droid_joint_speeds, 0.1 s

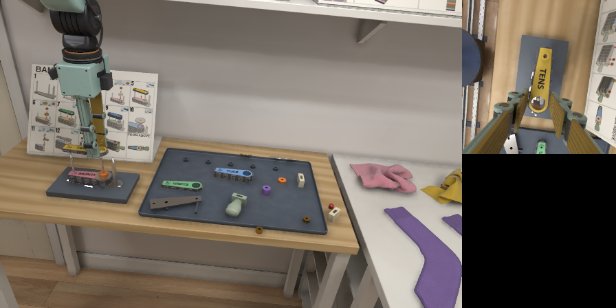R joints 0 26 113 0 41 90, 698 -7 149, 0 0 -100, 100 0 0, 41. Torso joints 23. Base. Camera -104 -395 644, 86 1 -52, 6 -100 8

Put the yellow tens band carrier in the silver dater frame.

[0.00, 0.02, 0.02, 0.00, -0.05, 0.05, 0.83, 0.000, 0.000, 0.000, 0.00]
